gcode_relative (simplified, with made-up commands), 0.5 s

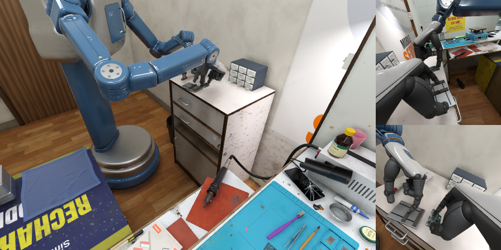R 710 -98 243, -24 18 -95, 58 81 1, 24, tips 21 35 177, 21 96 178, 9 64 89, -14 61 80, -31 59 72. L 602 -18 227, -18 -41 -89, -82 56 -9, 41, tips 22 -23 176, 21 -110 178, 9 -62 106, -14 -57 94, -30 -56 85. Camera 743 -1146 729, -11 78 -61, 99 13 0

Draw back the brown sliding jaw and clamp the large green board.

T1 G91 G1 X-9.8 Y10.5 Z-9.7 A0.3 B0.6 C1.1 S8.8
T1 M100 (thumb) 0.2 -5.2 0.9
T1 M100 (index) -0.1 4.9 0.9
T1 M100 (middle) 0.0 -1.1 2.0
T1 M100 (ring) 0.2 -1.3 1.1
T1 M100 (little) 0.3 -0.6 1.3
T2 G91 G1 X-0.7 Y-0.3 Z-0.2 A0.0 B0.0 C0.0 S41.5
